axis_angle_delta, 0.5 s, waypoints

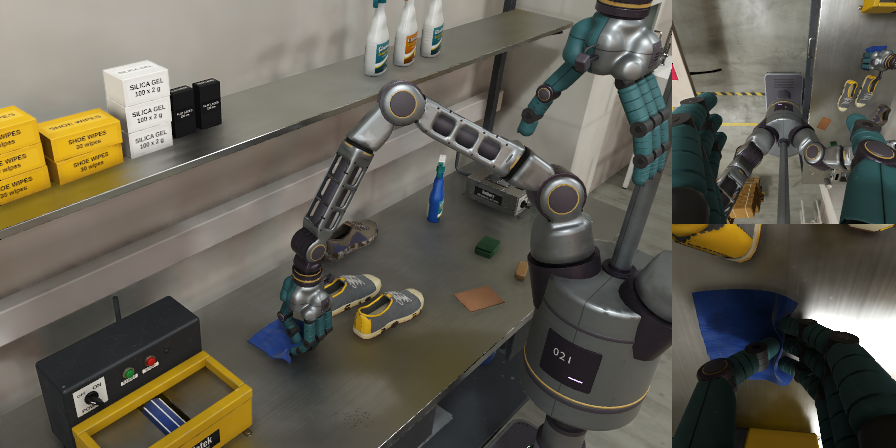R 519 -647 32, 1 -4 -100, -8 100 -4, 3, tips 0 -22 231, 37 4 233, 0 9 235, -37 1 233. L 453 -3 878, 0 0 -100, 0 -100 0, 202, tips 0 120 232, 37 -117 234, 0 -117 234, -37 -117 234. Camera 1593 406 1373, -64 -56 -53, -68 73 5

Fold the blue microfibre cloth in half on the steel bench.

right position: 0.3 -4.1 4.7; rotation: 0.94 0.35 0.06 0.5; gripper: 0.0; thumb: 0.0 0.4 -0.1; index: 0.0 0.0 0.0; middle: 0.0 -0.4 -0.2; ring: 0.0 -0.1 0.0
left position: 0.0 0.0 0.0
